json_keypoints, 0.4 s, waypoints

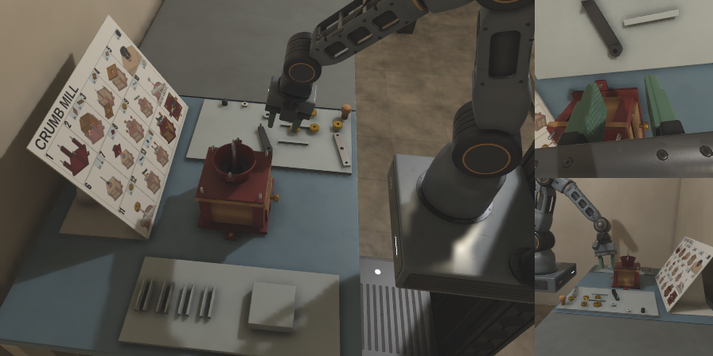R 438 -94 136, 17 -16 -97, -99 -1 -17, 42. Base. Camera 399 614 782, 7 -64 -77, -99 -12 2
{"arm": {"points": [418.0, -74.6, 253.2, 468.7, -93.9, 141.7, 407.5, -94.3, 131.3]}, "base": [0.0, 0.0, 0.000]}

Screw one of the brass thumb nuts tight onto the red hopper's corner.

{"arm": {"points": [413.5, -166.4, 195.0, 444.8, -201.4, 80.3, 382.7, -201.6, 80.2]}}
